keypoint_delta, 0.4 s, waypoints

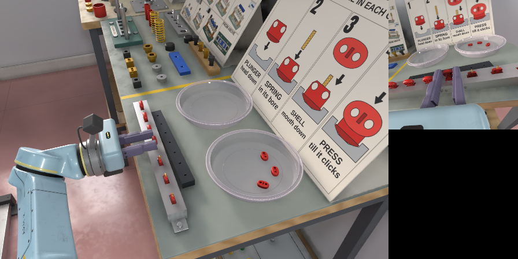R -91 401 417, 95 -1 32, 32 0 -95, 21. Base. Camera 445, -1 66 75, 100 2 0

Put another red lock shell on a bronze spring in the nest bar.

R500502500495499515505499485 B500500500
